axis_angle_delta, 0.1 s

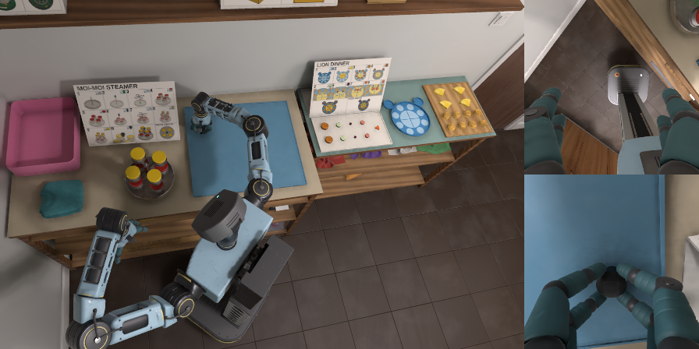R 526 -478 42, 0 0 -100, 84 55 0, 11, tips 19 -13 130, 19 13 130, -19 14 130, -19 -14 130. L 328 178 348, 0 0 -100, 0 -100 0, 112, tips 19 66 131, 19 -66 131, -19 -66 131, -19 66 131. Base. Camera -90 299 1607, 14 -43 -89, -83 -55 14

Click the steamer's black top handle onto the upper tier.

right position: 0.0 0.0 0.0; gripper: 0.0; thumb: 0.0 1.4 -0.6; index: 0.0 -2.1 -1.0; middle: 0.0 -2.1 -1.0; ring: 0.0 2.0 -1.0
left position: 0.0 0.0 0.0; rotation: -0.98 0.17 0.04 0.1
base: 0.0 0.0 0.0
